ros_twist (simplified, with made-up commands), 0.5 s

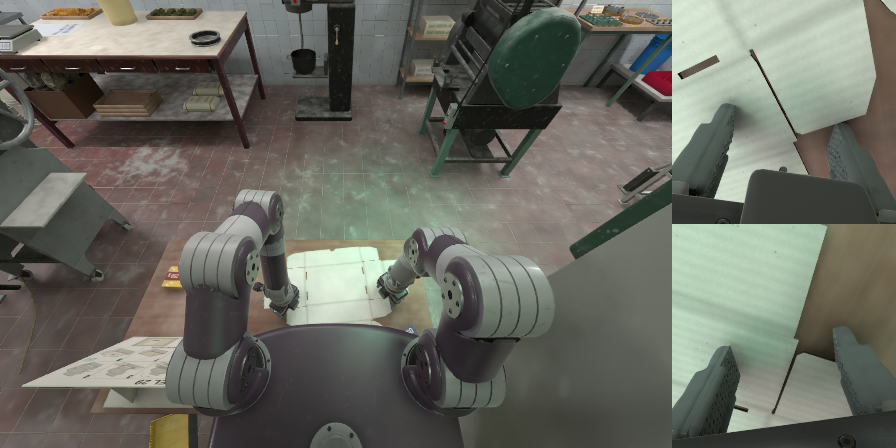R 336 -189 23, 11 0 -99, -83 -55 -9, 71. L 296 169 15, 7 1 -100, -87 49 -6, 72. Base. Head 0 54. Camera 15 -1 913, 58 0 -81, 0 -100 0

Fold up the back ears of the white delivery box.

right_twist: {linear: {x: -0.015, y: -0.020, z: 0.002}, angular: {x: -0.02, y: -0.01, z: -0.02}}
right_gripper: {position: 0.070}
left_twist: {linear: {x: 0.004, y: -0.008, z: 0.001}, angular: {x: 0.00, y: 0.00, z: -0.05}}
left_gripper: {position: 0.070}
cmd_vel: {linear: {x: 0.000, y: 0.000}, angular: {z: 0.000}}
head: {pan: 0.00, tilt: 0.00}
